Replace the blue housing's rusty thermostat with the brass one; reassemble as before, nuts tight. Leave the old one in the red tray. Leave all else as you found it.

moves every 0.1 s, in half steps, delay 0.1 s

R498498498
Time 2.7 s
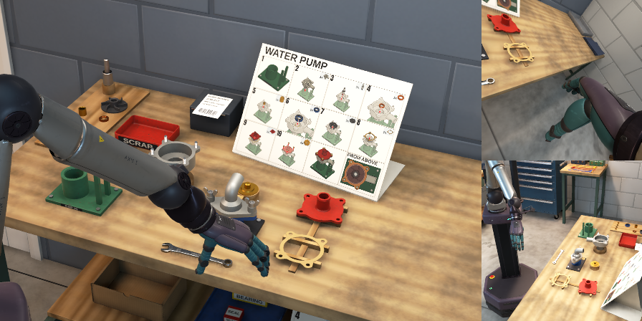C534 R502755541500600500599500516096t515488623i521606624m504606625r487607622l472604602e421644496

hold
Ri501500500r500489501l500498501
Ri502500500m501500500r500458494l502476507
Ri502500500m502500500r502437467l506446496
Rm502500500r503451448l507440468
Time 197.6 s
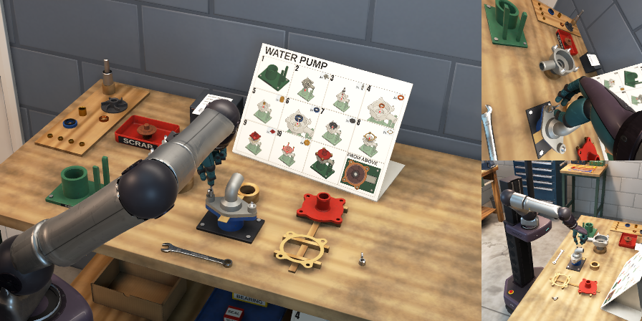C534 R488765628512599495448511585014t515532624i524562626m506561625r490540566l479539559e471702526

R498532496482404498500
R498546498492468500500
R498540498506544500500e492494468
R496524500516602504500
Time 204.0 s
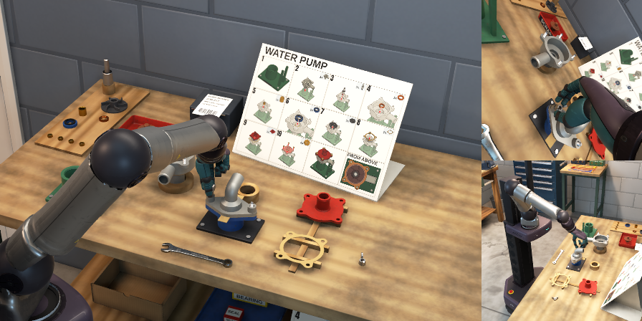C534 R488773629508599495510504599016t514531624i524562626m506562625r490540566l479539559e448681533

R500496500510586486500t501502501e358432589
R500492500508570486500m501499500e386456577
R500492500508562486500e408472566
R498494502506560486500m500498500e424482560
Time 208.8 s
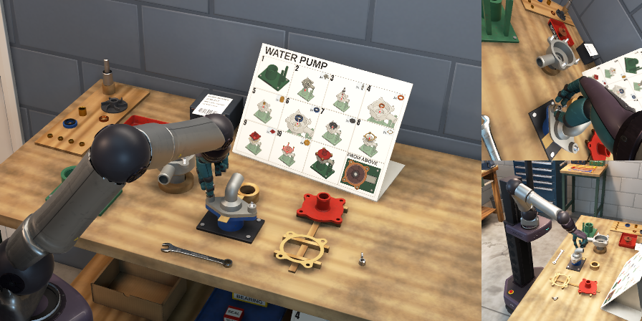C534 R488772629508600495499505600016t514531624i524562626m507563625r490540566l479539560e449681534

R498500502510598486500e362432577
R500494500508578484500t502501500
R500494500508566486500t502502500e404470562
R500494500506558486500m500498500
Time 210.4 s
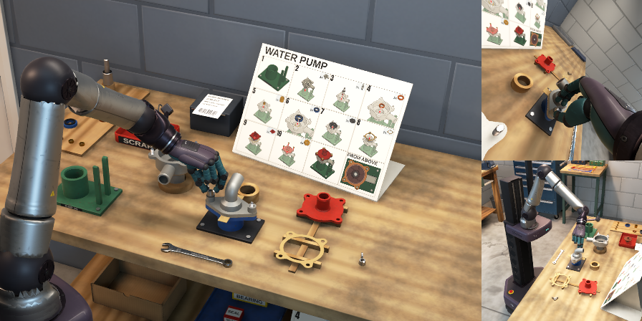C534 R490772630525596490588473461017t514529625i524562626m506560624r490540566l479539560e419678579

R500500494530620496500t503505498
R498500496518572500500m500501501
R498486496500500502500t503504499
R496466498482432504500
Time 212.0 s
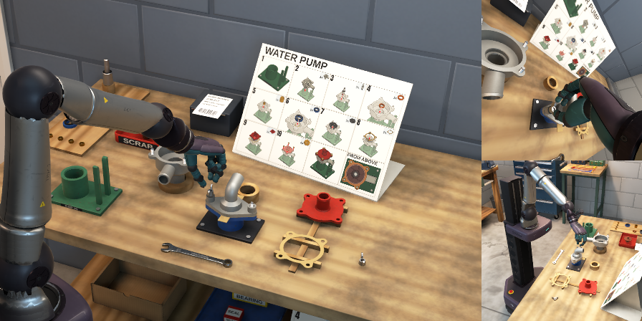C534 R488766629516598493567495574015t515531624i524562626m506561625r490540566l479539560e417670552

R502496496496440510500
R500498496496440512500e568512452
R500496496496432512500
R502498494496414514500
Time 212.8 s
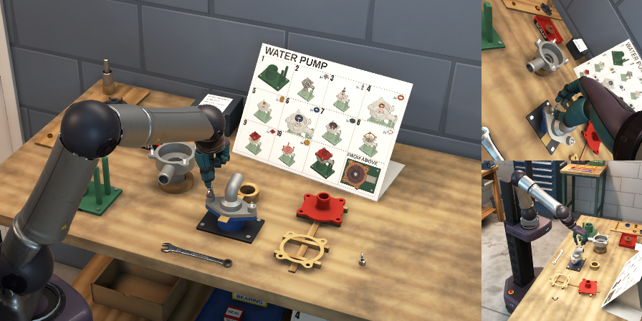C534 R488765629509599496477506597015t515531624i524562626m506561625r490540566l479539560e448680536

R500500492476348494500
R502502494480382496500
R502502494486430498500
hold
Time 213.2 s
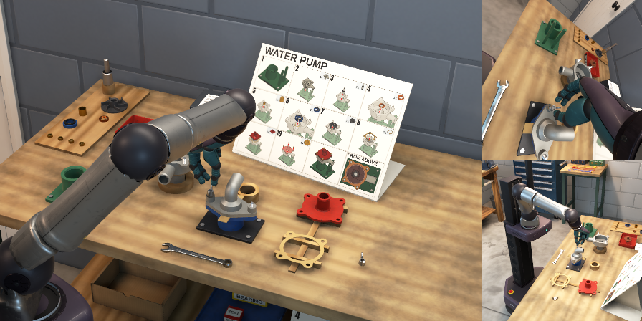C534 R489765628515599494421516559015t515531624i524562626m506561625r490540566l479539560e463692542

R498500496
hold
hold
hold
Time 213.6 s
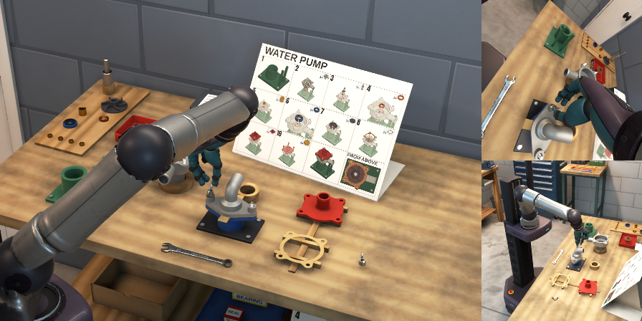C534 R489765628516599493418517555015t515531624i524562626m506561625r490540566l479539560e463692543

R498522500
R498542500502506500500
R498544500508546500500e492492470
R498530500516594502500e456460448
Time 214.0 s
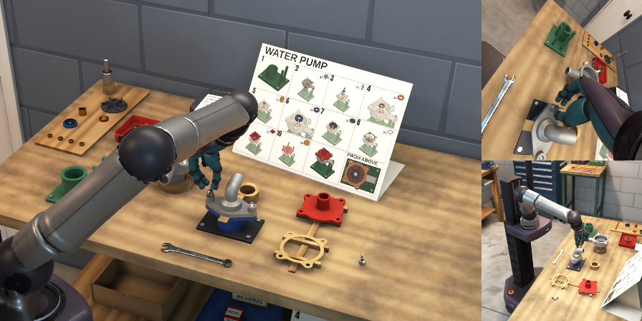C534 R488771628515599493422516560015t515531624i524562626m506561625r490540566l479539560e464693543

R498510500522632506500
R498502500524648508500
R500500502520640502500t500501500
R500502502514626494500
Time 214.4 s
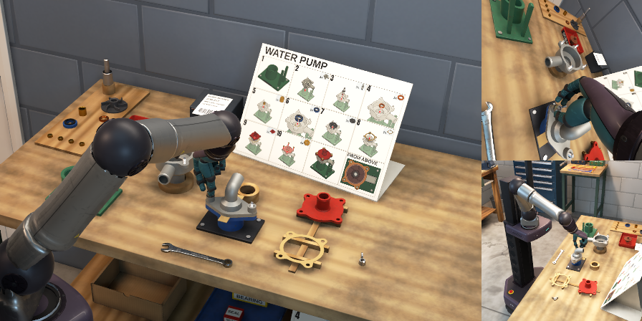C534 R488772628508600495483506598016t514530625i524562626m507562626r490540566l479539560e450682536

R500500502510612488500t501502500
R500498500508594486500t502502500
R500494500508576486500e398466557
R500494500508562486500t502502499
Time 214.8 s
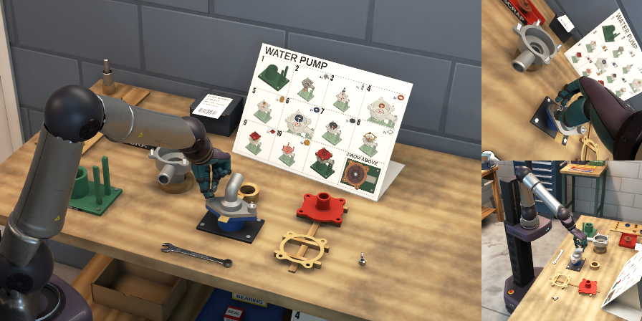C534 R488773629511599494538501592016t514531625i524562626m507563626r490540566l479539560e430672546

R500496500508556488500e428486548
R498496502506556488500m499499499e434490550
R498496502506556488500t501502500
R498496502508560486500m499498499
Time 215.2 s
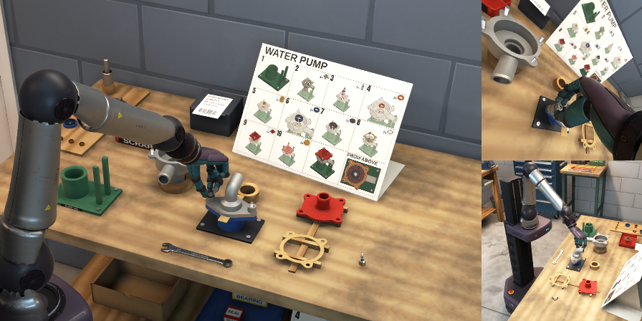C534 R488773629516598493565496576016t515532624i524562626m506563626r490540566l479539560e420671554

R500496500510562484500m500498499
R500494500510564484500
R502494502510564484500m500497499
R502496502514576482500e488512554
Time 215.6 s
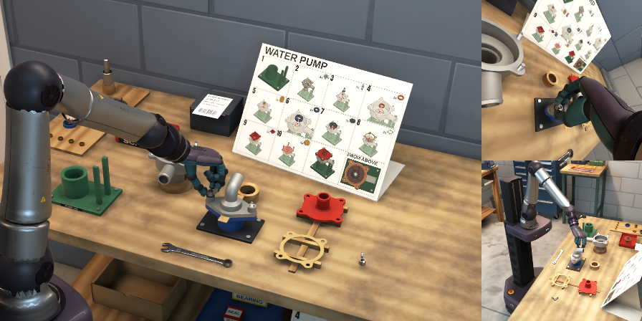C534 R488773629520597491586487550015t515532624i524562626m506563625r490540566l479539560e413671562

R504496502522602480500
R504496500530628478500
R506496498536644480500
R504498496538650484500
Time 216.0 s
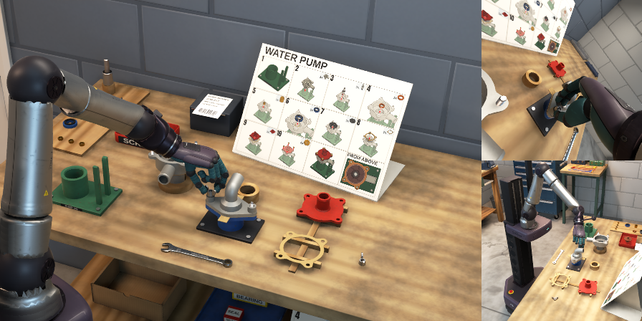C534 R489772630525596490596474488016t515530625i524562626m506561625r490540566l479539560e412676576

R504498494538654490500
R502500496534632494500t502504499m501500500
R500500496522588498500
R498492498506522500500t503504499m500501500
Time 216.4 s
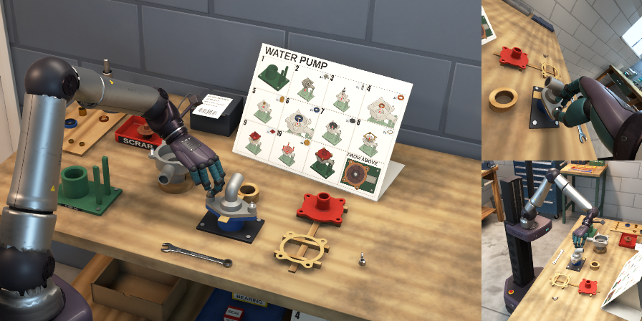C534 R490772630524597491560478423015t514531624i524562626m507561625r490540566l479539560e416684590

R498470498486452504500t503504499
R496458498472396506500e474444412
R496462498464364510500
R494478500462352514500t500501500
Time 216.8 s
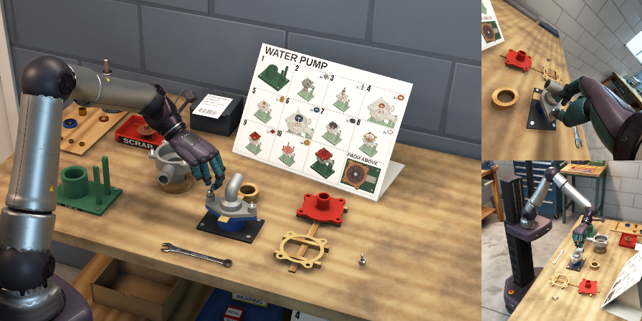C534 R490767630525596490585473455012t517534624i524562626m506562625r490540566l479539560e413678580

R492492500462348516500t499498500
R492498498468360518500t498497501
R492500496476386516500
R496498494486412516500
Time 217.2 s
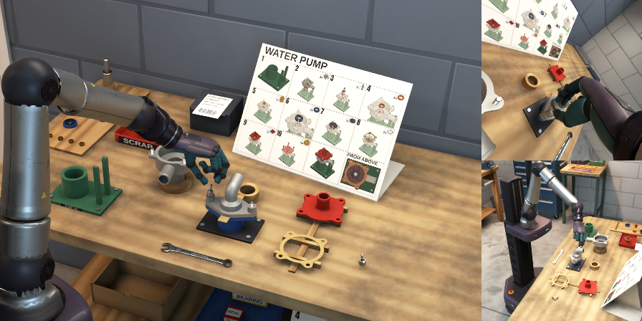C534 R489766630523597490593482533015t515532624i524562626m506562625r490540566l479539560e411671562

R498498496490430514500
R500496496492436514500
R500496496494440514500
R502496496494440512500
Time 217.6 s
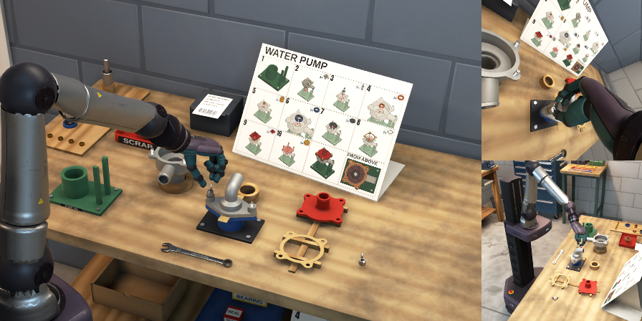C534 R488766629518598492575492566015t515532625i524562626m506562625r490540566l479539560e413670555

R502496496496442512500
R502496496496442510500
R502498496496442512500
R502496496496438512500
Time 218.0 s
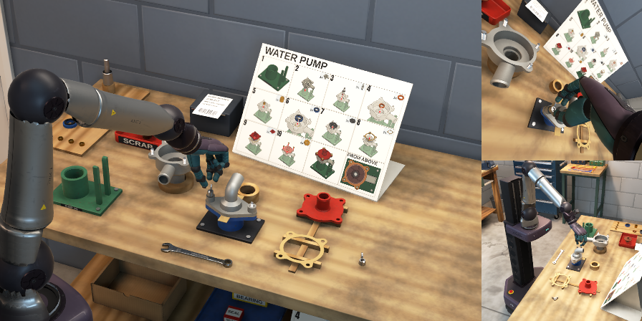C534 R488766629514599494551499586015t515532625i524562626m506562625r490540566l479539560e420670549

R502496496496426512500
R500496494496408514500e606530449
R500496494496392514500
R500496494490374508500
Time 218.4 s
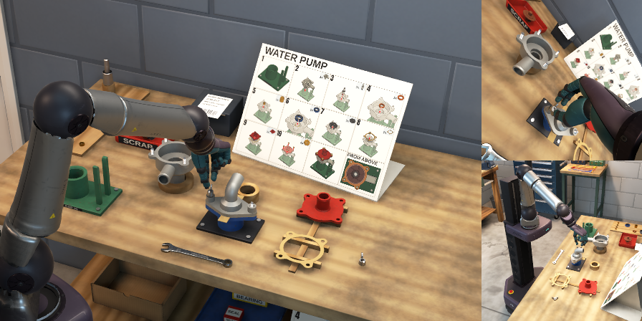C534 R488766629509599495507504600015t515532625i524562626m506562625r490540566l479539560e435674542

R500496492484358500500
R500498492480348494500
R502506492478356494500
R502528494482398496500
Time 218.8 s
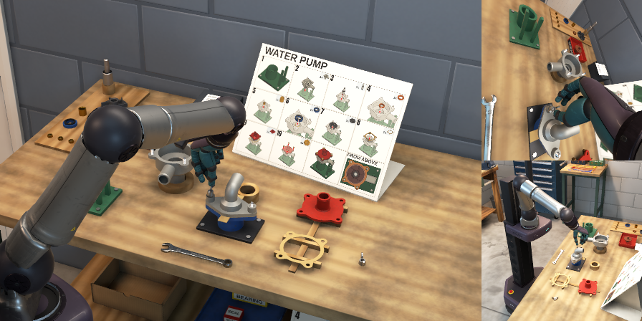C534 R488765628514599495434513574015t515532625i524562626m506562625r490540566l479539560e454685543

R502546494490454498500
R498544496502530502500
R498528498514592504500
R498510500520634506500
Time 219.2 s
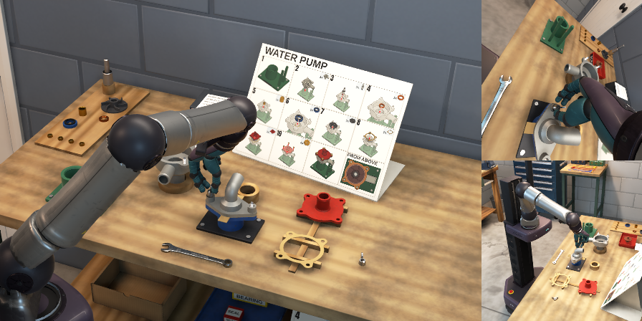C534 R488772628514599494432514572015t515532625i524562626m506562625r490540566l479539560e457687544

R500502502522648506500
R500502502520640502500
R500502502514626494500m500499500
R500502502510610488500t502502499
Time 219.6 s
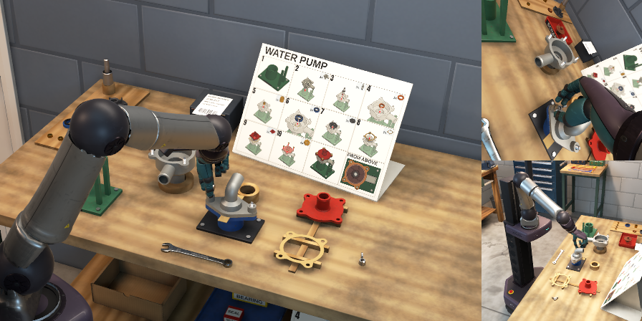C534 R488773629508600496502504600017t514531625i524562626m506563625r490540566l479539560e440676542

R500498500508590486500
R498496500508572486500
R498494500508558488500m500498500e426484542
R498496500506554488500
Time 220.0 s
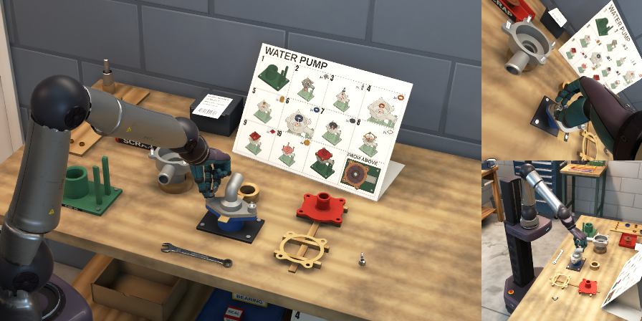C534 R488773629513599494546499589016t515531624i524562626m506563626r490540566l479539560e425671551

R498496502506552488500e440494544
R498496502506552488500
R500496502506554488500m500497499e446502546
R500496500508554488500t502502500
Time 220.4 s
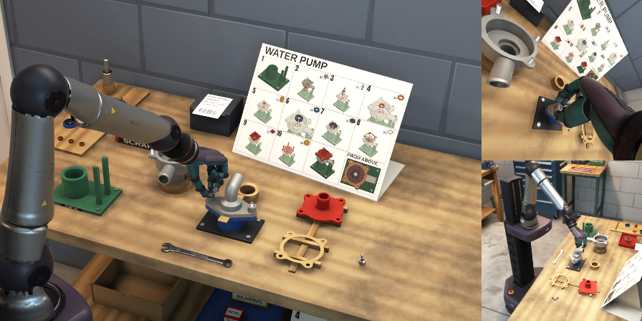C534 R488773629517598493569494572016t515532624i524562626m507563626r490540566l479539560e415670558

R500496500508556486500
R500496500508556486500m499497499
R500496502508556484500
R502496502514572484500
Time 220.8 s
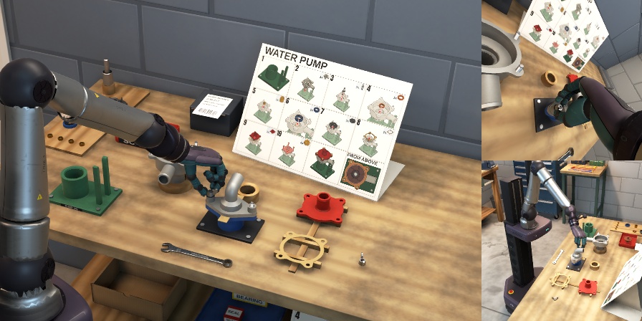C534 R488773630521597491587486548015t515532624i524562626m506562626r490540566l479539560e409672566

R504498500522602482500t501501501
R506496500530628480500
R506496498536646480500t501502500m500498498
R504498496538652484500
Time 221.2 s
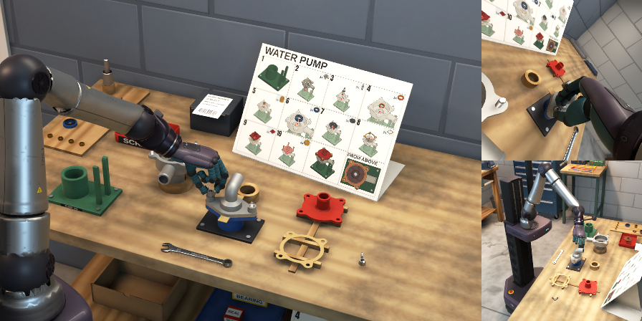C534 R490772630525596490595474486016t515530626i524562626m506560625r490540566l479539560e405677580

R502500494540654490500m500500499e527570610
R500502496534628496500t502505499
R500502496522582500500
R498490498502514502500t503504498m500500501
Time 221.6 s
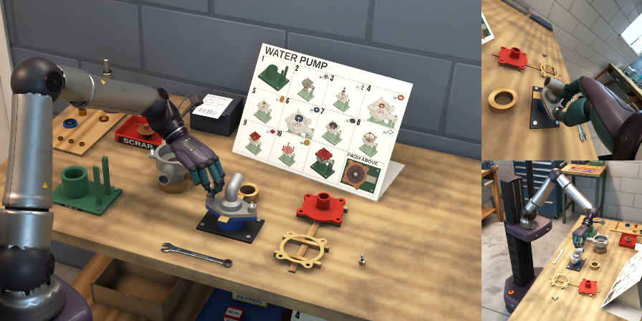C534 R490772630523597491559478422015t514532625i524562626m506561624r490540566l479539560e408687595

R498470498484444502500
R496460500470392506500
R494464500464362510500
R492480500462352514500t499500500m500501500
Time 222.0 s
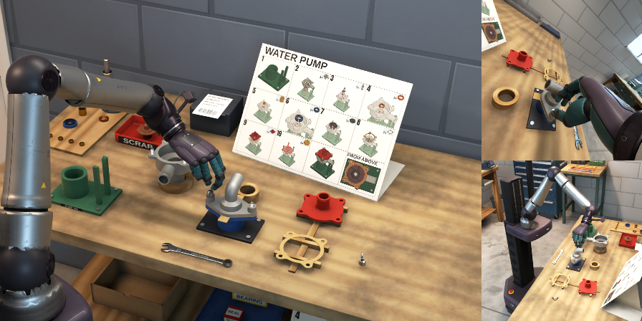C534 R490767630525596490586473457012t517534623i524562626m506561625r490540566l479539560e405680584

R492492498462348518500t498498501
R492498496468362518500
R494500496478388516500
R496498496486414514500
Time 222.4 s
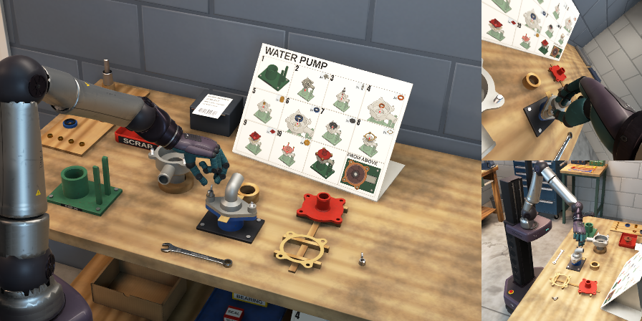C534 R489766630523597490592482534015t515532624i524562626m506562625r490540566l479539560e406671565

R498498496490432514500
R500496496492438514500
R502496496494442514500
R502496496494442512500
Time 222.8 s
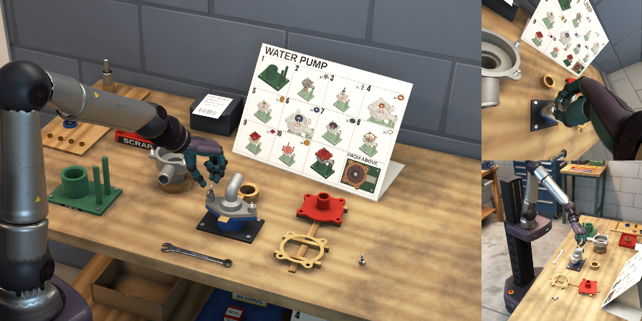C534 R488767629518598492575492566015t515532624i524562626m506562625r490540566l479539560e411670557

R502494496496442512500
R502496494496440510500
R502496494496440512500
R502496496496440512500
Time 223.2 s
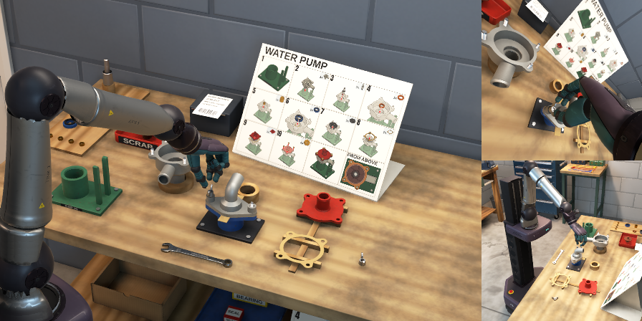C534 R488766629514599493550499586015t515532624i524562626m506562625r490540566l479539560e418670551

R500496496496428512500
R500496496498412514500
R500496494496396512500
R502496494490378508500
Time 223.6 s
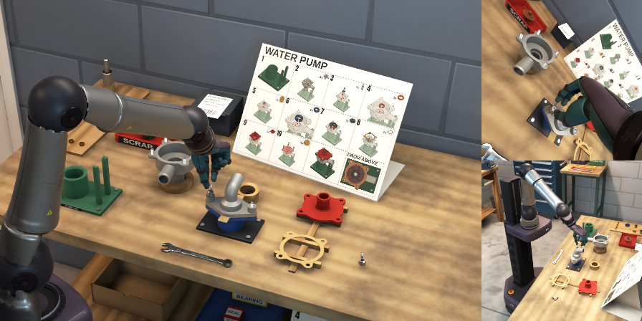C534 R488766629509600495508504600015t515532624i524562626m506562625r490540566l479539560e431673547

R500498494484360500500
R500500492480350496500
R502500492478352494500
R502500492482392496500
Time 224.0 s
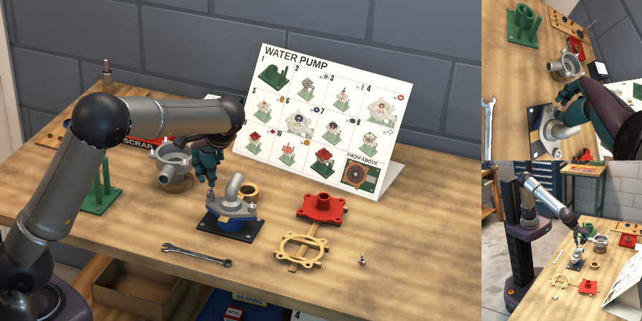C534 R488766628514599495436513575015t515532624i524562626m506562625r490540566l479539560e449681549

hold
hold
hold
R500500498498498500500
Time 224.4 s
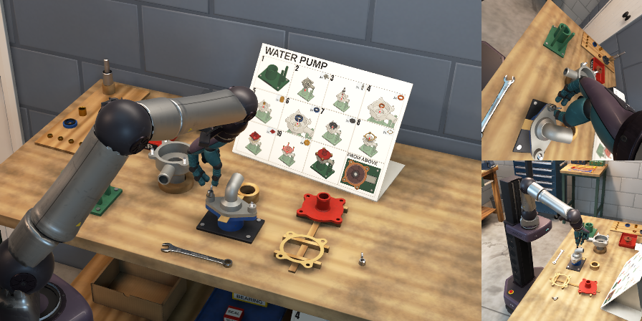C534 R489766628516598494418517555015t515532624i524562626m506562625r490540566l479539560e453685552

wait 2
R498500498
hold
R498504498
R498522498
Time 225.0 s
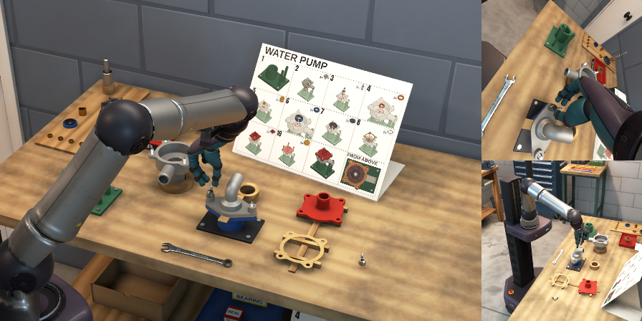C534 R489766628516598493418517555015t515532624i524562626m506562625r490540566l479539560e454685552

R498542498502508500500
R498542500508548502500
R498528502516596504500
R498510500522632506500
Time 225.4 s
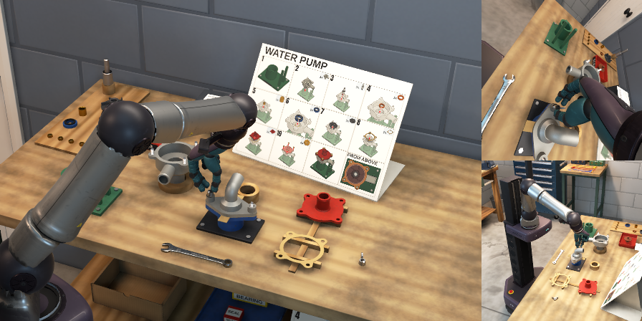C534 R488772628515599493426515565015t515532624i524562626m506562625r490540566l479539560e452684550

R500502500524648506500
R500500500520642502500
R500500500514630494500
R500500500510614488500t502501500
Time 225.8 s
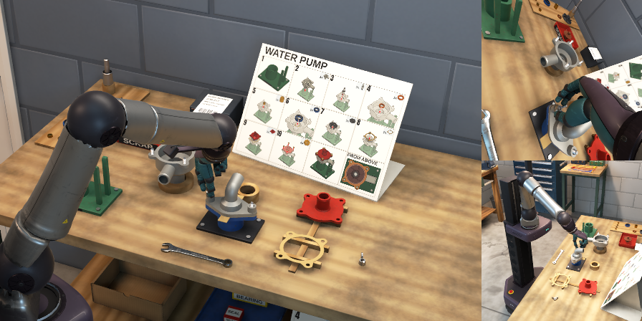C534 R488773629508600496493505600016t514531624i524562626m506563625r490540566l479539560e436675547

R498498500508592486500m500498500
R500496500508572486500
R500496500508558488500t502502500
R500496500506552488500m500497499e442492536
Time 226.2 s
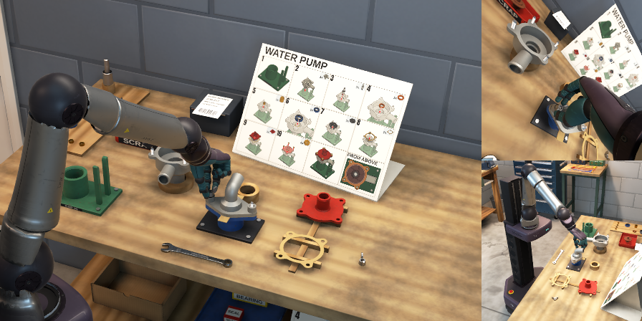C534 R488773629512599494542500591016t515531625i524562626m506563626r490540566l479539560e422671553

R498496500506550490500
R498496502506548490500e444500544
R498498502506550490500m500497498
R498498502506552488500e440506552
